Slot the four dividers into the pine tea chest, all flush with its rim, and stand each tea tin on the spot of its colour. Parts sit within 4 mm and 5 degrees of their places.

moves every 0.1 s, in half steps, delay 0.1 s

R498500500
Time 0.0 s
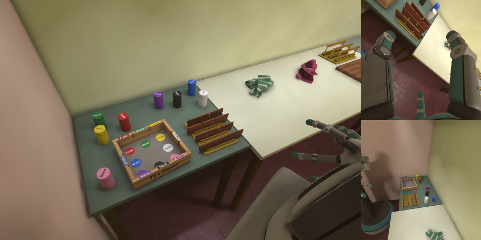C545 R605623341475566571596507528158t500410647i585472647m553573647r447573647l415472647e596484286

B502496500
R498498500 B509485500
B517471500
B524459500
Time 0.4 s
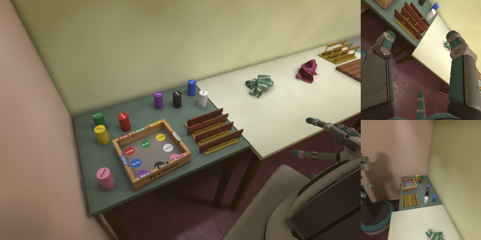C545 R606622344475566571596507528158t500410647i585472647m553573647r447573647l415472647e597484289

B527453500
B527454500
B523461500
B516473500
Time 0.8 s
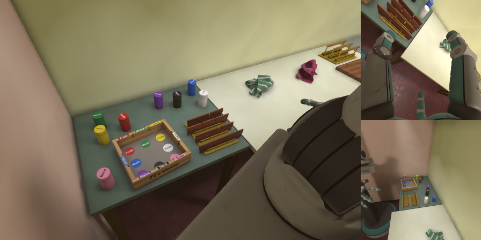C545 R613623370474566570596507528158t500410647i585472647m553573647r447573647l415472647e603483314

B507487500
hold
hold
hold
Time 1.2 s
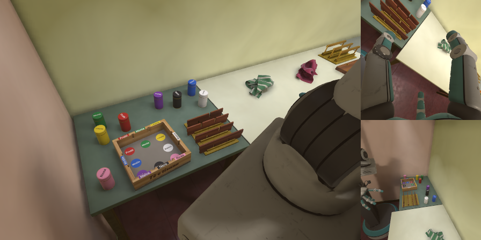C545 R613622372475566571596507528158t500410647i585472647m553573647r447573647l415472647e604483317

hold
hold
hold
hold
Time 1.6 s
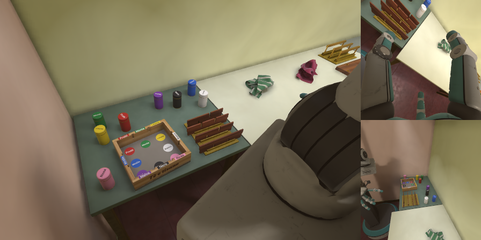C545 R614623373474566571596507528158t500410647i585472647m553573647r447573647l415472647e604484317

hold
Ri501500500l499500500
Ri507498497l493498497
Ri514496493l486496493
Ri523493485l477493485
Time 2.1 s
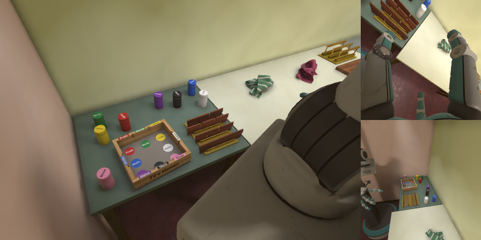C545 R614623373475566571596507528158t500410647i589471645m553573647r447573647l411471645e604483317

Ri519494487l481494487
hold
Ri507497494l493497494
hold
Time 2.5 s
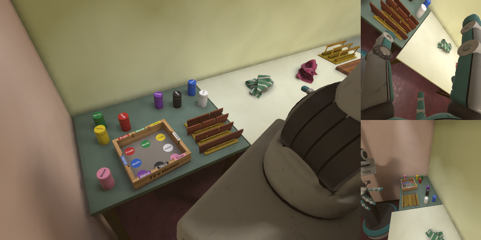C545 R614623373475566571596507528158t500410647i609465632m553573647r447573647l391465632e604483317

hold
R496484501497498496500t500503500m498498500r502498500
R494464503494494491500t500506500m496495500r504495500
R487438508491486485500t500509500m495493500r505493500
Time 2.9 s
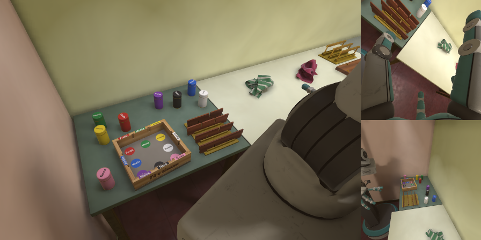C545 R614619373475568569595505529158t500413647i612463630m551570647r449570647l388463630e600480316

R478420516488478480500t500510500m494492500r506492500
R468418526488472478500t500510500m494491500r506491500
R459426532488468480500t500507500m494491500r506491500
R454438537489466482500t500505500m494491500r506491500
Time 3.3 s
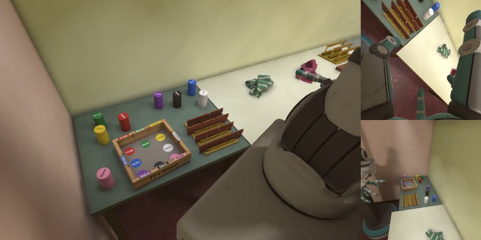C545 R607604377474577558588494547132t500425647i612463630m543560647r457560647l388463630e578469311

R450448539491466483500t500505500m494491500r506491500
R448460542491466483500t500506500m494491500r506491500
R447466544491466483500t500507500m493491500r507491500
R445472544493464483500t500508500m493491500r507491500
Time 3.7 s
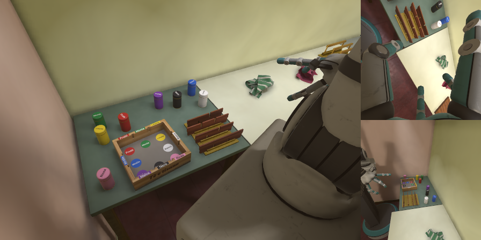C545 R597595385472585545572488568111t500432647i612463630m536549647r464549647l388463630e566466308

R445474544493464485500t500508500m493491500r507491500
R443480545493464485500t500508500m493491500r507491500
R443482547493464485500t500508500m493491500r507491500
R441486545493464485500t500508500m493490500r507490500
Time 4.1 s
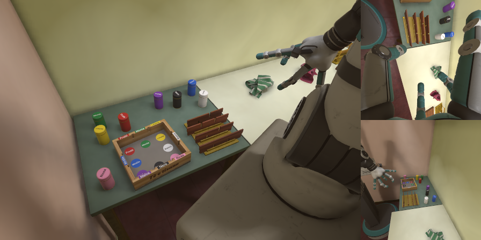C545 R586591393472590535553484583090t500441647i612463630m529540647r471540647l388463630e563466308

R441488545493466485500t500509500m493490500r507490500
R441490545493466485500t500510500m493490500r507490500
R439492547493464485500t500511500m493490500r507490500
R440494549495464485500t500512499m493490499r507490499
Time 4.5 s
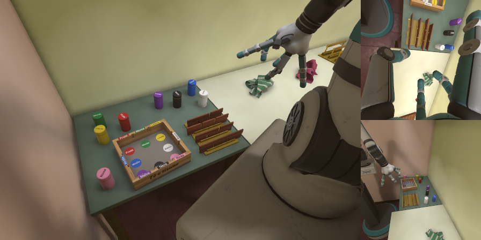C545 R572588404476595521524485596060t500454647i612463630m520528647r480528647l388463630e561467314

R437496548495464485500t500512499m493490499r507490499
R437498548493464485500t500511500m493491500r507491500
R435498548493464485500t500511500m497496500r503496500
R436498550493466485500t500511500m497496500r503496500
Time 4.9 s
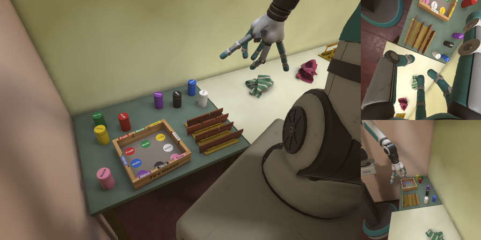C545 R560588413482598512499487599037t500466647i612463630m513518647r487518647l388463630e559468321

R436498550495466485500t500511500
R433500548495466485500t500504499m498497499r502497499
R435498548493466485500t500511494i497501503m493490494r507490494l503501503
R441498543494470487500t500502500i501500499m500499500r500499500l499500500
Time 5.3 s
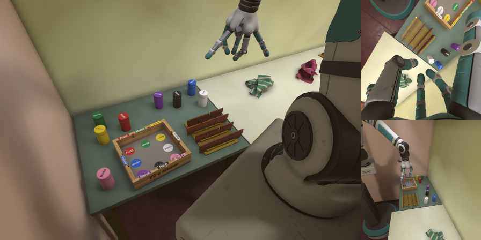C545 R545588425494600503470495595021t500478645i612463630m510514646r490514646l388463630e552474335

R451498535496474489500t500502502i501500499m501502501
R467498522497482492500
R482498513497490496500t500504498i500501500m498498498r502498498
R493498505500496498500t500501500i501500500m501501501r500501501
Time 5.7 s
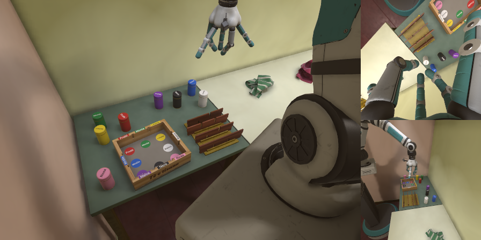C545 R537588430500600499457500590020t500481646i613464629m510515646r489514646l388464630e548478341

R498498500m501501501
hold
Rr499501500
hold
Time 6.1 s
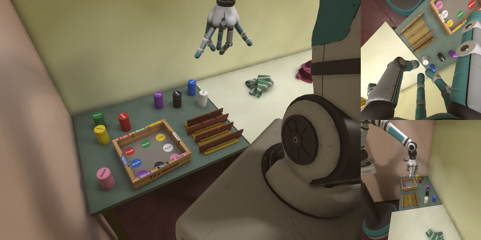C545 R536588431500600500456500590022t500481647i612464630m511515647r489515646l388464630e548478341

hold
hold
R503496495
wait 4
R500502498
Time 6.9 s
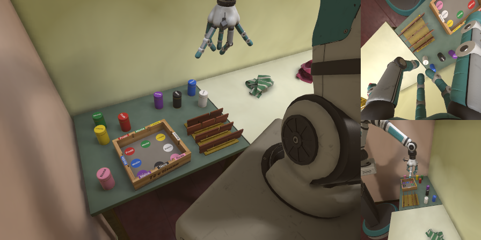C545 R537588431500600500456500590022t500481647i612464630m511515647r489515646l388464630e548478341

R502508498e500510500
R502516498e500520500
R502524498e500528498
R502528498e500532500
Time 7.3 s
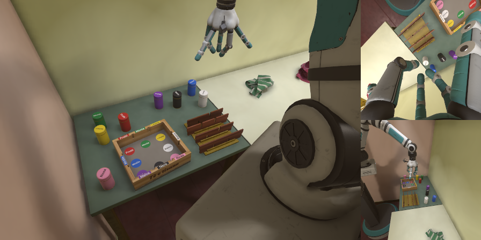C545 R537592431500600500456500590022t500481647i612464630m511515647r489515646l388464630e548481341

R502536498e500538500
R502542498e500542502
R502550498e499544504
R502546498e500542502
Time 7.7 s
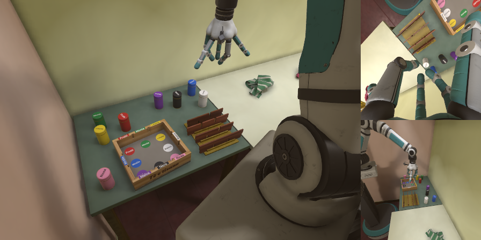C545 R537601431500600500456500590022t500481647i612464630m511515647r489515646l388464630e548490342

R502544498e500542502
R502540498e500542500
R501540496e500542500
R500538498e500542500
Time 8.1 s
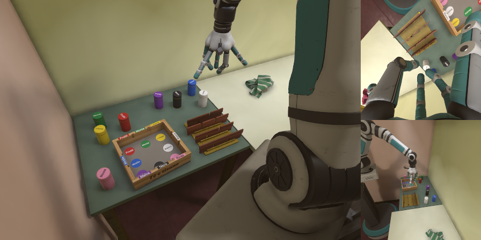C545 R537611431500600500456500590022t500481647i612464630m511515647r489515646l388464630e548499342

R500536498e500542500
R502538498e500542500
R502542498e500542500
R502540498e500542500
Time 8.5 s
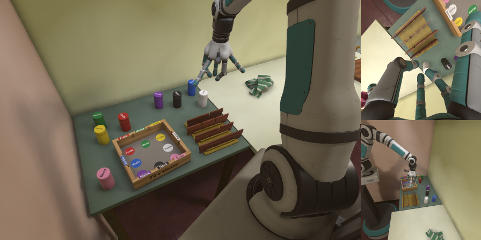C545 R537618431500600500456500590022t500481647i612464630m511515647r489515646l388464630e548505342

R500538498e500542500
R502540498e500542500
R502542498e500542500
R502540498e500542500
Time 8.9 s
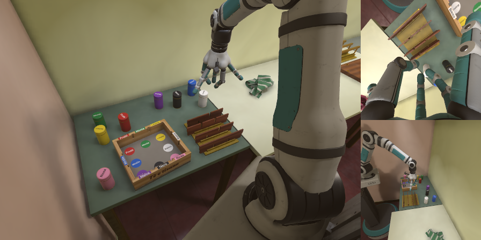C545 R537628431500600500456500590022t500481647i612464630m511515647r489515646l388464630e548517342

R500538498e500542500
R500540498e500542500
R502540498e500542500
R502538498e500542500
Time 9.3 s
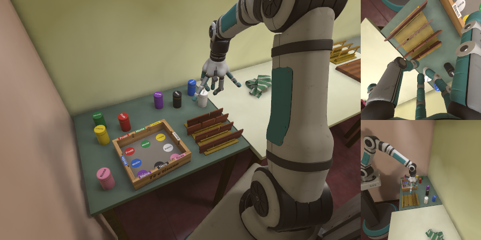C545 R537636431500600500456500590022t500481647i612464630m511515647r489515646l388464630e548523342

R502540498e500542500
R500540498e500542500
R500542498e500542502
R502538498e500542500
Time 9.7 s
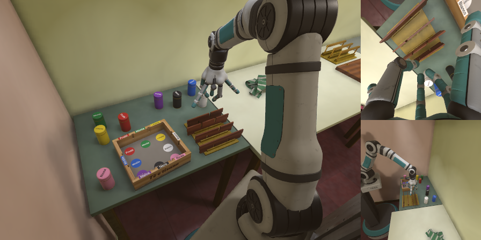C545 R536645430500600500456500590022t500481647i612464630m511515647r489515646l388464630e548532342

R502538498e500542500
R502540498e500542500
R502540500e500542502
R502538500e500542500
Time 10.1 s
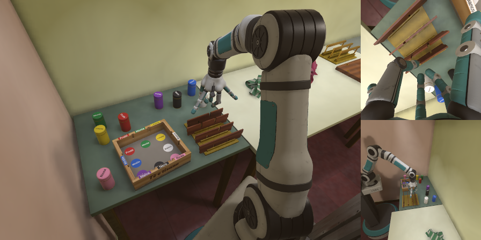C545 R537655431500600500456500590022t500481647i612464630m511515647r489515646l388464630e548543342

R502538498e500542500
R500540498e500542500
R500542498e500542500
R500540498e500542500
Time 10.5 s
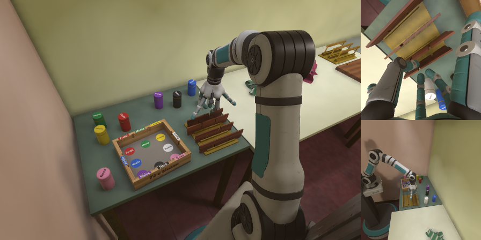C545 R537663431500600500456500590022t500481647i612464630m511515647r489515646l388464630e548550342

R502540498e500542500
R502538498e500542500
R502534498e500540498
R502526498e501538496
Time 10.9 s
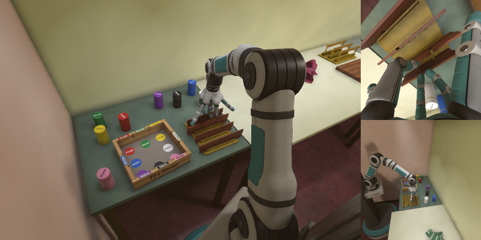C545 R537672430500600500456500590022t500481647i612464630m511515647r489515646l388464630e548559342

R500518500e501528496
R500510500e500516500
hold
hold
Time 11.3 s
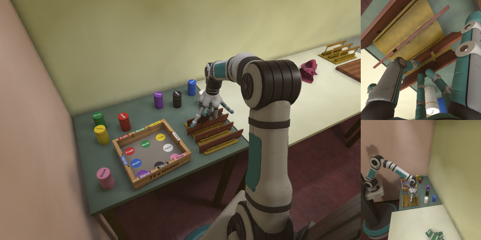C545 R537675431500600500456500590022t500481647i612464630m511515647r489515646l388464630e548565341

hold
hold
R503504491
R505510485t500502500m499498500r501499500
R506522489t500505500m497496500r503496500
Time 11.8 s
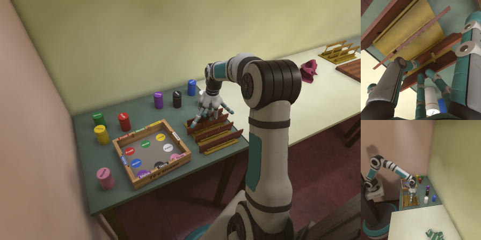C545 R537676430500600500456500590022t500481647i612464630m511515647r489515646l388464630e548565341

R503532495t500505500
R500528498t500505500m497495500r503496500
R500514498t500505500m497495500r503496500
R502506498t500505500m497495500r503496500
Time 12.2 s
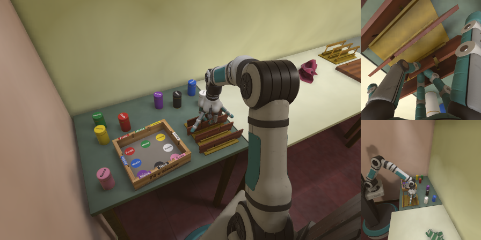C545 R537682429500600500456500590010t500487647i612464630m508510647r492511647l388464630e548566343

Rt500505500m496495500r503496500
Rt500501500m499499499r504495500
Rt500506497i501499499m495494496r504495497
R500498498t500518488i498500501m489486488r510487489l502501501
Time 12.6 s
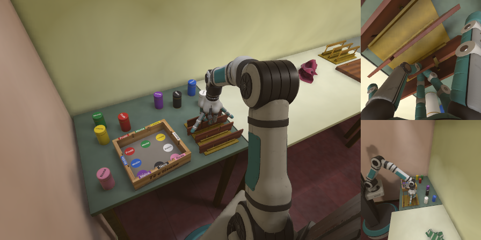C545 R537682429500600500456500590005t500489647i612464630m507508648r494508648l388464630e548566343

R500484498t500528478i495501504m483478480r515480480l505502504
R500464498t500530475i494502505m482477478r517478478l507502506
R495438493500504500500t500529477i494502505m483477479r516478480l505502504
R483420485500506502500t500528478i494502505l503501503
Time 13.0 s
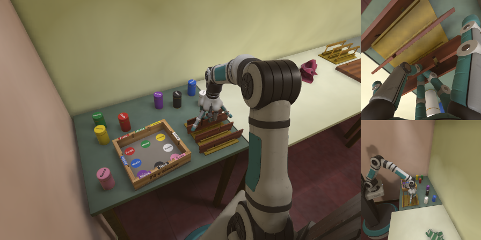C545 R537675428500600500458500591002t500492646i606465635m506508647r494508646l397467638e548564339

R462422466500504502500i494502505l503501502
R440438448i494502504
R424460436i494502504l502500501
R419476433498498502500l503501502
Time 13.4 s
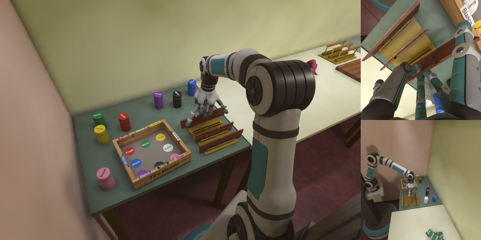C545 R527663421499600500459499591002t500492646i600467640m506508647r494508646l400468640e547560331

R417490431498496502500i495502503m483476478l504501502
R417496429498496502500
R417498429498494502500
R417498429498494502500i497501502l504501502
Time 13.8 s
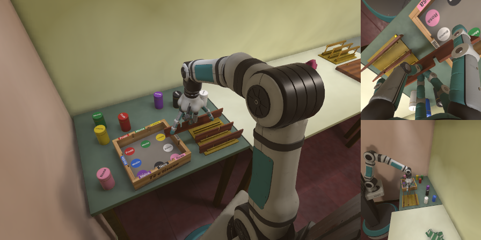C545 R507661404499600500456500590002t500492646i595469643m506507647r494508646l404469642e544556319

R417498431498492502500
R417500431498492502500l504502502
R419500431498492502500
R421500433498492502500i500500499l503501501
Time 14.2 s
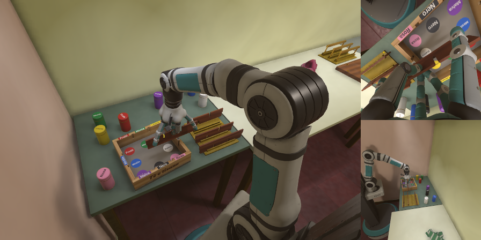C545 R491661391498600499452500588002t500492646i593470644m506507647r494508646l408470644e542555315

R431502441498492502500
R445504453498494502500
R464506468i497501501r515479481l501500501
R478506481498498502500
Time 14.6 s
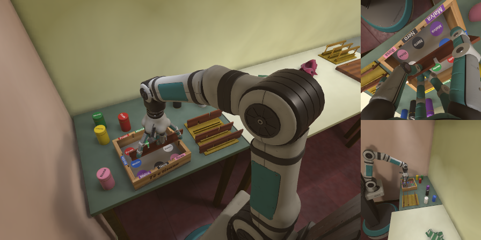C545 R477662379498600499448500585002t500492646i592470644m506507647r494508646l410471645e540555312

R492504491
hold
hold
hold
hold
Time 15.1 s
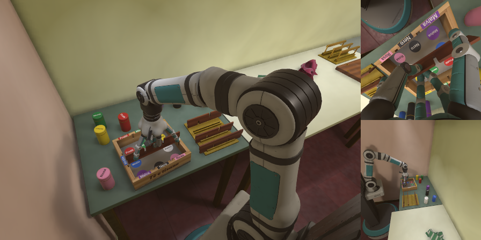C545 R475663378497600498447500585002t500492646i589471645m506507647r494508646l411471646e539555312

hold
R502498502
hold
R504500501
hold
R502498500
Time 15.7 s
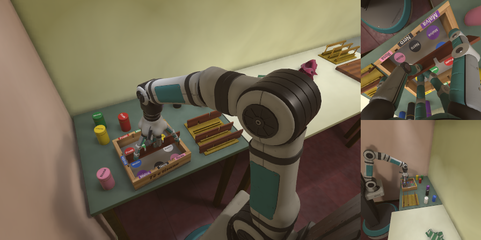C545 R475663378497600498447500585002t500492646i589471645m506507647r494508646l411471646e539555312

R502498500
R502504500500500502500m483475477
R504510501501500504500
R504522501501502504500
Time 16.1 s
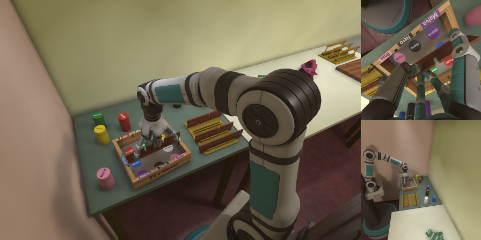C545 R475664378496600498447500585002t500492646i589471645m506507647r494508646l411471646e539555312

R502530500
R500534498
R500532498
R502528498
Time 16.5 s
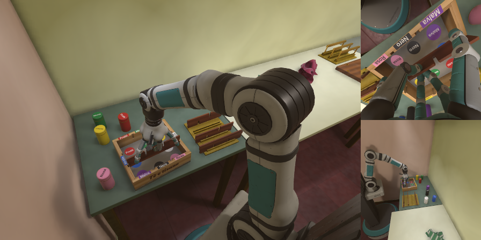C545 R475670378495600498448499585002t500492646i589471645m506507647r494508646l411471646e538555314

R504520499
R504512501
R507508503
R504508501
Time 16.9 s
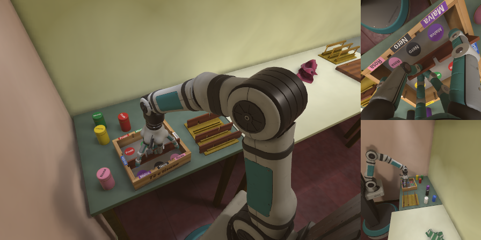C545 R476675378495600498448499585002t500492646i589471645m506507647r494508646l411471646e536556316

R504512499m483475476r515480482
R500516498504498497500
R497516496505498493500
R500514498
